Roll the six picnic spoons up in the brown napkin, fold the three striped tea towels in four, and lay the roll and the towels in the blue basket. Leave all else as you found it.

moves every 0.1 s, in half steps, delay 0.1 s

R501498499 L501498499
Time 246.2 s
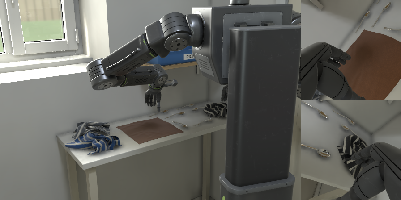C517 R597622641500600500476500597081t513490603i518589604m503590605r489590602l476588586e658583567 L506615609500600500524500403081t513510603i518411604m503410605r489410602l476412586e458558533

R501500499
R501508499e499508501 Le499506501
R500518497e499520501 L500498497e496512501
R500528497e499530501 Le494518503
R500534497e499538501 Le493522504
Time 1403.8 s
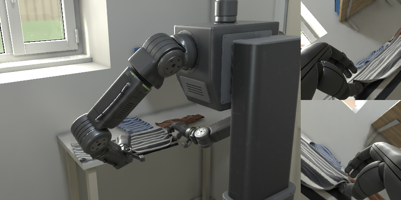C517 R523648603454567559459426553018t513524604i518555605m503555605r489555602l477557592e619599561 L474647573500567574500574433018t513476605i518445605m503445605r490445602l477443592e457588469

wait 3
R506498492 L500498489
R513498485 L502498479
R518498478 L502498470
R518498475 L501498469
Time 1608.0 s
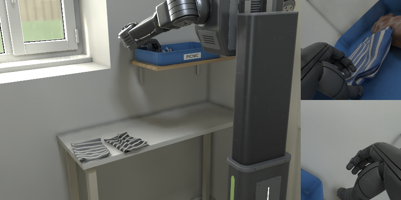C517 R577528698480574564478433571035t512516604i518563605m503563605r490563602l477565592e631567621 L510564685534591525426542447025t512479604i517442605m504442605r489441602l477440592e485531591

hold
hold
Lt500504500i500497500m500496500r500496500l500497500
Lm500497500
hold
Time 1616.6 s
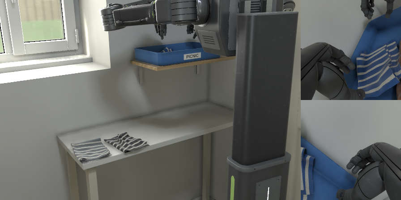C517 R558541701480591538457457580039t512514604i518565605m503565605r490566602l477567592e621561629 L519539670506597524479525405038t512486604i517436605m503436605r489435602l477434592e466511577

R489506500496496498500
R490506498496496498500e498490510
R490506498494496497500e500488511
R490506498e503488511
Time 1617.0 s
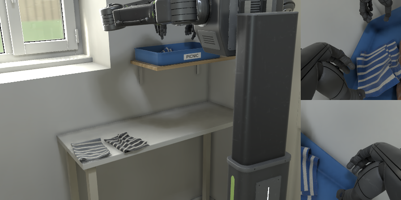C517 R556543701481592535455460580040t512514604i518566605m503566605r490566602l477567592e620559630 L519539670506597524479525405038t512486604i517436605m503436605r489435602l477434592e466511577

R490506498496496498500e500488511
R489508500496496498500e498490510
R490506501494496497500e498490510
R492508500e498490510
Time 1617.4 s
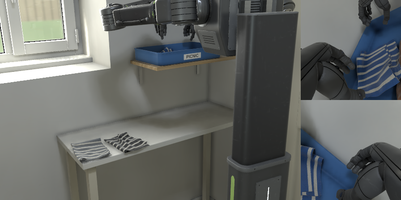C517 R554544701482593532452463580040t512514604i518566605m503566605r490566602l477567592e621558631 L519539670506597524479525405038t512486604i517436605m503436605r489435602l477434592e466511577

R490506498496496498500e498490510
R490506498496496498500
R490506498496496498500
R490508498496496496500
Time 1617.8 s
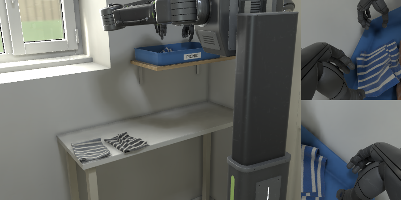C517 R552546701482594529450466580040t512514604i518566605m503566605r490566602l477567592e620556633 L519539670506597524479525405038t512486604i517436605m503436605r489435602l477434592e466511577

R489506497496496496500
R490506498
R490506498496496498500
R490508498496496498500
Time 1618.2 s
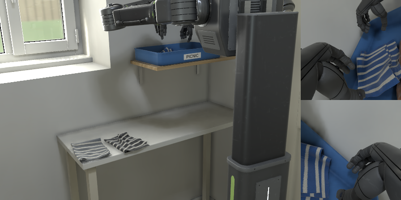C517 R550547701484595526448469580040t512514604i518566605m503566605r490566602l477567592e619555633 L519539670506597524479525405038t512486604i517436605m503436605r489435602l477434592e466511577

R490508498496496498500
R490508498497496497500
R489506497497496497500
R489506497496496496500e498486510
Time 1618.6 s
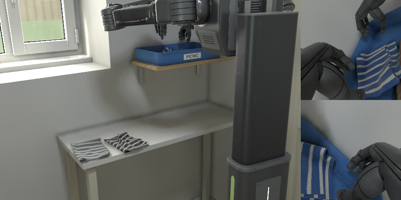C517 R548549701485596523445472579040t512514604i518566605m503566605r490566602l477567592e618555634 L519539670506597524479525405038t512486604i517436605m503436605r489435602l477434592e466511577

R490506498494496497500e500484511
R490506498e500484511
R490508498496496498500e498488510
R492506497497496497500e497490508
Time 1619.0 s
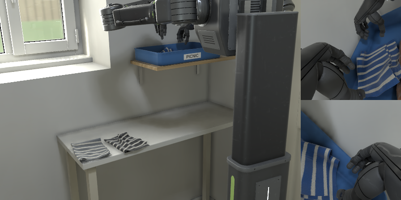C517 R546550701486597520443475579040t512514604i518566605m503566605r490566602l477567592e617553635 L519539670506597524479525405038t512486604i517436605m503436605r489435602l477434592e466511577

R492506497497496497500e495488510
R490506498497496497500e495488510
R490508498494496497500e494486508
R490508498494496497500e494486508
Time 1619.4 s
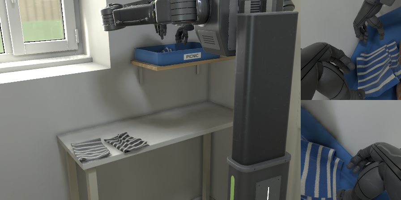C517 R544552701487597518441478578040t512514604i518566605m503566605r490566602l477567592e617551637 L519539670506597524479525405038t512486604i517436605m503436605r489435602l477434592e466511577

R490506498494496497500e494486508
R490506498e494488508
R490506498497496497500e494488508
R492506497497496497500e494488508
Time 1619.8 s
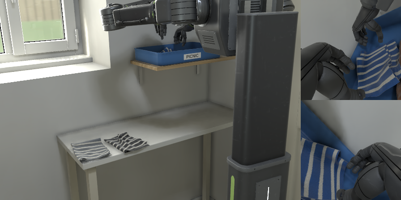C517 R542553701489598515439481577040t512514604i518566605m503566605r490566602l477567592e617549638 L519539670506597524479525405038t512486604i517436605m503436605r489435602l477434592e466511577

R492506497496496498500e494486508
R492508497494496497500e493486507
R490508498494496497500e491486508
R490508498496496496500e491486508
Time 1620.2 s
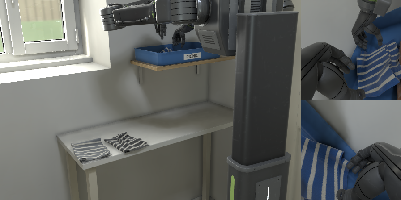C517 R540555701490599512437484576040t512514604i518566605m503566605r490566602l477567592e616547639 L519539670506597524479525405038t512486604i517436605m503436605r489435602l477434592e466511577

R490508498497496497500e491486508
R490508498496496498500e493486507
R490508498494496497500e491484508
R493508498494496497500
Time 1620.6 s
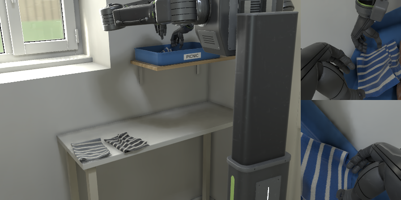C517 R538557701492599509435488575040t512514604i518566605m503566605r490566602l477567592e615545640 L519539670506597524479525405038t512486604i517436605m503436605r489435602l477434592e466511577

R494508497
R496510498499498499500
R494510497499498499500
R496512498499498499500
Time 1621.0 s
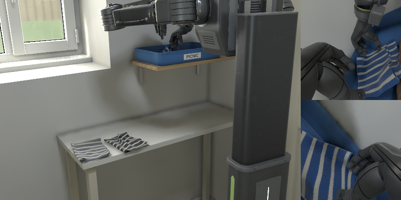C517 R537558701493600507433490574040t512514604i518566605m503566605r490566602l477567592e614544641 L519539670506597524479525405038t512486604i517436605m503436605r489435602l477434592e466511577

R497512497497498497500
R499512499e497492503
R499512499499498499500e500490506
R499512499499498499500e500490506
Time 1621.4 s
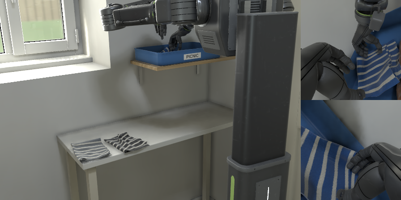C517 R536561701495600506432492573040t512514604i518566605m503566605r490566602l477567592e613543641 L519539670506597524479525405038t512486604i517436605m503436605r489435602l477434592e466511577

R499514499497498497500e497492503
R500512497e496492504
R500512497e497492506
R500512500499498499500e494494503
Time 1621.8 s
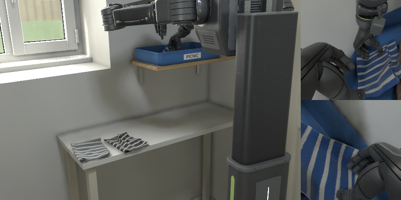C517 R536563701496600504431494572040t512514604i518566605m503566605r490566602l477567592e613542642 L519539670506597524479525405038t512486604i517436605m503436605r489435602l477434592e466511577

R500512500497498497500
R499512499
R500508497
R500504497
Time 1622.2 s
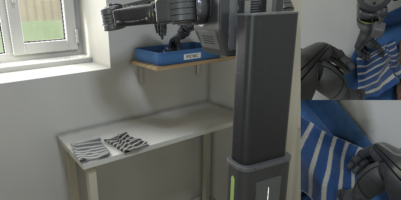C517 R535566701498600503431496572040t512514604i518566605m503566605r490566602l477567592e613542642 L519539670506597524479525405038t512486604i517436605m503436605r489435602l477434592e466511577

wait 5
R503498497
hold
hold
hold
R503500497
hold
R502502496
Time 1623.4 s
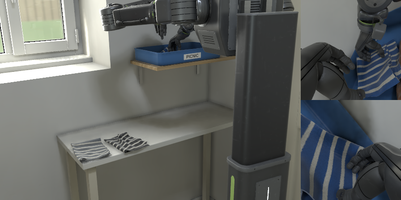C517 R535566701498600503431496572040t512514604i518566605m503566605r490566602l477567592e613542642 L519539670506597524479525405038t512486604i517436605m503436605r489435602l477434592e466511577

R502502496
R503504497
R501504499
R501504499t501499500
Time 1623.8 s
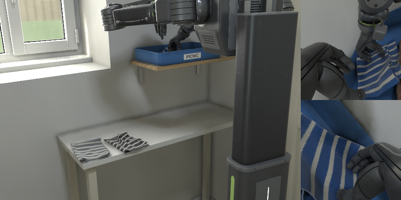C517 R535567701498600503431496572039t512514604i518566605m503566605r490566602l477567592e613542642 L519539670506597524479525405038t512486604i517436605m503436605r489435602l477434592e466511577

hold
Rt501499501
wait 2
Rt501498500
R503502497
Rt502498500
hold
R503500497
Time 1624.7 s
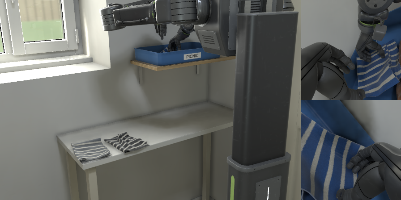C517 R535567701498600503431496572040t512514604i518566605m503566605r490566602l477567592e613542642 L519539670506597524479525405038t512486604i517436605m503436605r489435602l477434592e466511577

R506500497500502500500
R508502500
R511502500500504500500
R511502500500506500500t500497500
R514502500500506500500
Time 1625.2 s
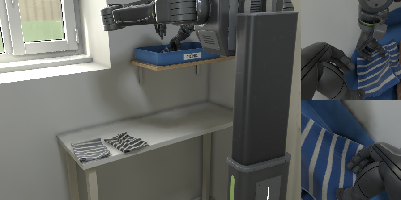C517 R536567701498600503432497573039t514514604i518566605m503566605r490566602l477567592e613542642 L518539670506597524479525405038t512486604i517436605m503436605r489435602l477434592e466511577

R514502500500506500500
R516502502t498496501
R516502502500504500500
R514504503500506500500
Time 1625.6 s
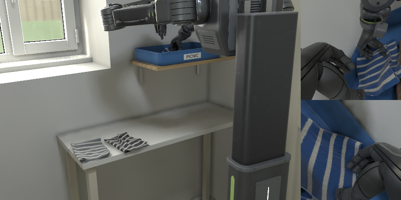C517 R538567702498600503434497575040t515513605i518566605m503566605r490566602l477567592e614543642 L518539670506597524479525405038t512486604i517436605m503436605r489435602l477434592e466511577

R514504503t497496500
R516504502501506501500t496496500
R516502502t495496500
R516502502500506500500t494496499
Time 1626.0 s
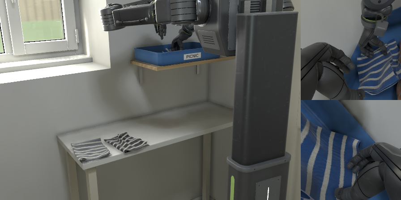C517 R539567702498600503436497577040t515514605i518566605m503566605r490566602l477567592e615543642 L518539670506597524479525405038t512486604i517436605m503436605r489435602l477434592e466511577

R514502503
Rt495497499
R508502500
hold
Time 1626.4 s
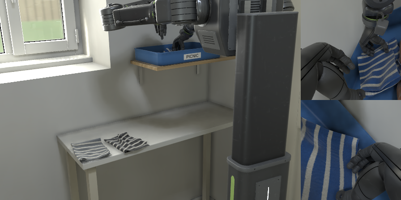C517 R541567703498600502438497579042t511511604i518566605m503566605r490566602l477567592e616543641 L519539670506597524479525405038t512486604i517436605m503436605r489435602l477434592e466511577

hold
hold
Rt498499501
hold
Rt499500501
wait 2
Rt499500500
R506502497501502501500
R507502496t500500499
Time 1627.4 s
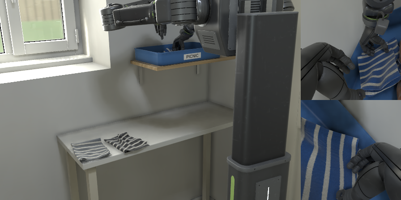C517 R541567703498600502438497579041t512512605i518566605m503566605r490566602l477567592e616543642 L518539670506597524479525405038t512486604i517436605m503436605r489435602l477434592e466511577

R510502493501504501500
R509502492
R509502492500504500500
R507502490t500497500
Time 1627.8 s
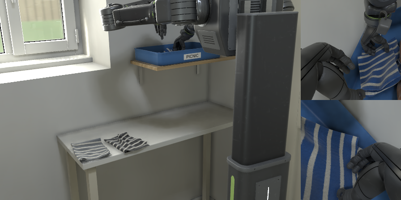C517 R542567702497600503440496580038t512515604i518566605m503566605r490566602l477567592e617544641 L519539670506597524479525405038t512486604i517436605m503436605r489435602l477434592e466511577

R509502489500504500500
R509502489t500496501
R507502490500504500500t500495501m500499500
R507502490
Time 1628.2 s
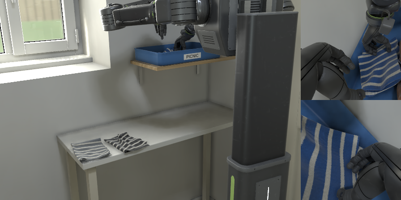C517 R543567701498600503441496581039t512514604i518566605m503566605r490566602l477567592e618545641 L519539670506597524479525405038t512486604i517436605m503436605r489435602l477434592e466511577

R507502490500504500500
R507504490
R507502490500504500500t501496500
R509502492
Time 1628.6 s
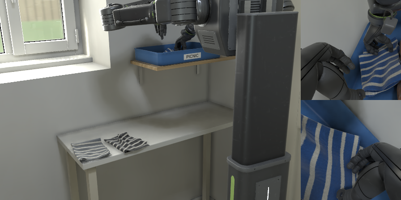C517 R544567699498600503443496582039t512514604i518566605m503566605r490566602l477567592e619546640 L519539670506597524479525405038t512486604i517436605m503436605r489435602l477434592e466511577

R507502493
hold
Rt501496501
Rm500499499
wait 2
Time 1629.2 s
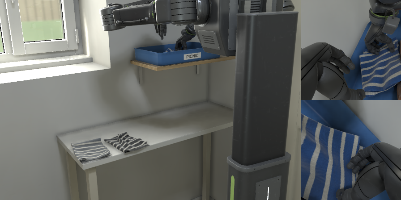C517 R544567699498600503444496583039t513514605i518566605m503565604r490566602l477567592e620547640 L519539670506597524479525405038t512486604i517436605m503436605r489435602l477434592e466511577

Rm500501500
R503498497t500495500m500501501
R503494497
R503490497503500500500e507490507
R503484497504502502500e512486510
R503482497506502503500t500500499e514482512
R503480497t500503500e510484510
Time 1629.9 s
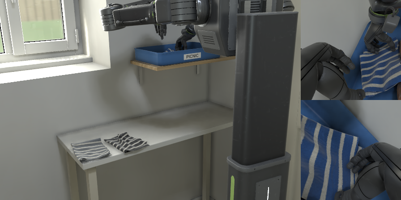C517 R544566699498600504444495583044t513509605i518566605m503566605r490566602l477567592e621546641 L519539670506597524479525405038t512486604i517436605m503436605r489435602l477434592e466511577

R503480497504500502500e510482510
R503478497504500502500t500503500e510482510
R504478496506500503500e511484509
R507474496508500506500e515492505
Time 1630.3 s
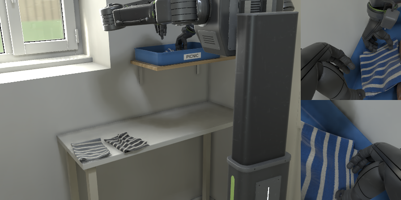C517 R545562699497600506445493583041t513512605i518566605m503566605r490566602l477567592e623543643 L519539670506597524479525405038t512486604i517436605m503436605r489435602l477434592e466511577

R507470493511500509500e520500501
R512468492517502512500
R516466491521504513500
R516464491524504513500
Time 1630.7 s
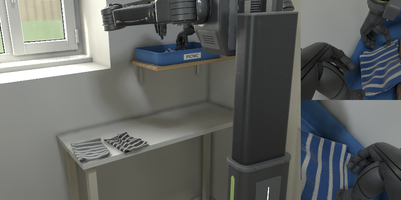C517 R546558698492599513445485582040t513513604i518566605m503566605r490566602l477567592e627542643 L519539670506597524479525405038t512486604i517436605m503436605r489435602l477434592e466511577

R517464489525504515500
R517462489524502516500
R522464488522504515500
R523462486524504513500
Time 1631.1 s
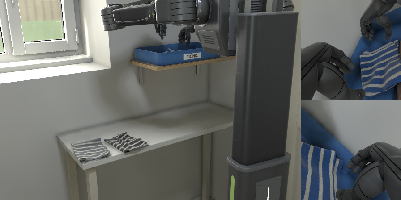C517 R548552697484595527449469580040t513513604i518566605m503566605r490566602l477567592e633545641 L519539670506597524479525405038t512486604i517436605m503436605r489435602l477434592e466511577

R526462484524506513500
R529460481524506513500
R532460481522508512500
R532460481522508512500
